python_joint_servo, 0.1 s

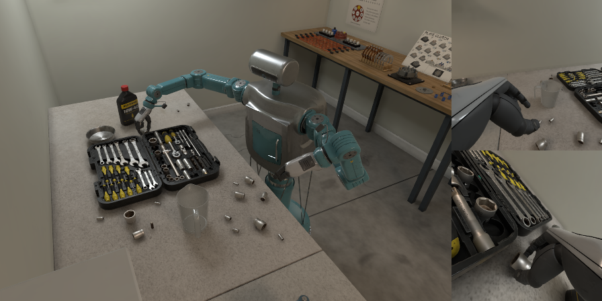R joints 87 83 -75 83 91 -51 -4, 548 -542 872, -1 1 -100, 100 6 0, 15, tips 15 25 124, 16 67 125, 7 44 70. L joints 86 62 -16 81 97 -101 27, 519 394 1143, -6 -61 -79, -100 9 0, 17, tips 15 -24 124, 15 -70 126, 7 -43 74. Torso joints 193. Base. Camera 1190 894 1807, -53 -62 -57, -76 65 1
right.servo_j([1.518, 1.450, -1.316, 1.456, 1.594, -0.895, -0.073])
right.gripper.move(0.015)
right.move_thumb(0.015, 0.025, 0.124)
right.move_index(0.016, 0.067, 0.125)
right.move_middle(0.007, 0.044, 0.070)
left.servo_j([1.497, 1.086, -0.278, 1.408, 1.685, -1.764, 0.467])
left.gripper.move(0.017)
left.move_thumb(0.015, -0.024, 0.124)
left.move_index(0.015, -0.070, 0.126)
left.move_middle(0.007, -0.043, 0.074)
torso.move(0.193)
base.move(0.000, 0.000, 0.000)

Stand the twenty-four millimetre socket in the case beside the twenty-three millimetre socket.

right.gripper.move(0.000)
right.move_thumb(0.017, 0.044, 0.118)
right.move_index(0.018, 0.048, 0.119)
right.move_middle(0.007, 0.044, 0.067)
left.gripper.move(0.016)
left.move_thumb(0.015, -0.025, 0.124)
left.move_index(0.015, -0.069, 0.126)
